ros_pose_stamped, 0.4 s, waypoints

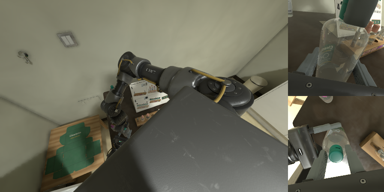R 361 -100 154, 0 0 -100, 50 -87 0, 37. L 366 -108 64, 47 -86 -22, -88 -48 0, 62. Base. Head -44 54. Camera 102 -51 864, 42 -41 -81, -70 -72 0
right_pose: {position: {x: 0.3613, y: -0.0999, z: 0.1536}, orientation: {x: 0.967, y: 0.257, z: 0.001, w: 0.002}}
right_gripper: {position: 0.0372}
left_pose: {position: {x: 0.3659, y: -0.1079, z: 0.0640}, orientation: {x: 0.672, y: -0.398, z: 0.536, w: 0.320}}
left_gripper: {position: 0.0619}
base: {forward: 0.0000, left: 0.0000, turn_left: 0.000}
head: {pan: -0.771, tilt: 0.950}

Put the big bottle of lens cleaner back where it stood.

right_pose: {position: {x: 0.3622, y: -0.0998, z: 0.1544}, orientation: {x: 0.876, y: 0.483, z: 0.001, w: 0.002}}
left_pose: {position: {x: 0.3659, y: -0.1078, z: 0.0641}, orientation: {x: 0.672, y: -0.398, z: 0.536, w: 0.320}}
left_gripper: {position: 0.0520}
base: {forward: -0.0001, left: 0.0000, turn_left: 0.000}
head: {pan: -0.768, tilt: 0.949}
